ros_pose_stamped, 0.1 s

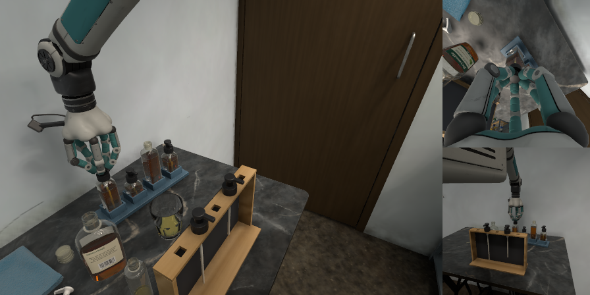R 757 145 166, 0 0 -100, 0 -100 0, 17, tips 0 -17 146, 14 1 145, 5 14 146, -12 11 148, -17 -9 147. Base. Camera 221 346 518, 53 -67 -53, -78 -62 0
pose: {position: {x: 0.7569, y: 0.1446, z: 0.1663}, orientation: {x: -1.000, y: 0.002, z: 0.001, w: 0.001}}
gripper: {position: 0.0165}
thumb: {thumb_x: 0.0000, thumb_y: -0.0175, thumb_z: 0.1465}
index: {index_x: 0.0144, index_y: 0.0009, index_z: 0.1454}
middle: {middle_x: 0.0050, middle_y: 0.0138, middle_z: 0.1457}
ring: {ring_x: -0.0123, ring_y: 0.0112, ring_z: 0.1475}
little: {little_x: -0.0165, little_y: -0.0095, little_z: 0.1467}
base: {forward: 0.0000, left: 0.0000, turn_left: 0.000}

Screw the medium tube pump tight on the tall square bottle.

pose: {position: {x: 0.7562, y: 0.1454, z: 0.1688}, orientation: {x: -0.999, y: -0.054, z: -0.002, w: 0.003}}
gripper: {position: 0.0017}
thumb: {thumb_x: 0.0010, thumb_y: -0.0125, thumb_z: 0.1435}
index: {index_x: 0.0102, index_y: -0.0032, index_z: 0.1443}
middle: {middle_x: 0.0052, middle_y: 0.0104, middle_z: 0.1445}
ring: {ring_x: -0.0053, ring_y: 0.0052, ring_z: 0.1435}
little: {little_x: -0.0105, little_y: -0.0045, little_z: 0.1437}
base: {forward: -0.0001, left: 0.0001, turn_left: 0.000}
